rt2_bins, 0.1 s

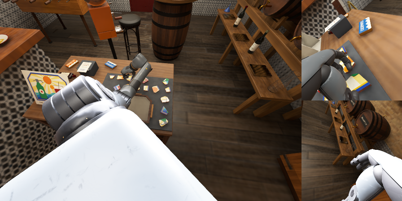R 560 -232 1346, 0 0 -100, 100 0 0, 96, tips 17 -13 122, 29 106 123, 6 107 125, -18 107 121. L 408 644 852, 1 3 -100, 62 -79 -2, 29, tips 17 -15 108, 27 -77 109, 6 -44 75, -13 -41 66. Base. Head 47 57. Camera 97 51 1514, 37 40 -84, 73 -68 0

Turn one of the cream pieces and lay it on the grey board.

0 128 128 128 128 128 128 0 128 128 128 128 128 128 128 128 128 128 128 128 128 128 125 128 128 128 177 128 128 128 128 128 128 128 128 128 128 128 128 128 128 128 128 128
